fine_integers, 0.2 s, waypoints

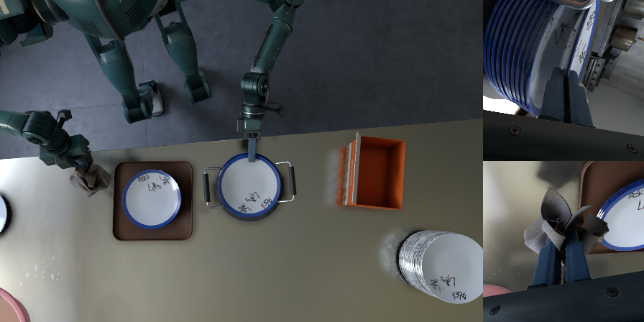R 462 -210 961, 30 -3 -95, 7 100 -1, 7. L 572 255 915, 85 -29 -43, 40 -14 90, 3. Base. Camera 716 199 2000, -13 2 -99, 29 96 -2
46171,-20985,96067,1026,28287,-313,700,57181,25521,91523,17153,12207,7769,301,0,0,0

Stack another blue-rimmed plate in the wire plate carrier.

46141,-20991,96090,1033,28282,-310,600,57088,25551,90930,17177,12252,7711,1901,1,17,-1
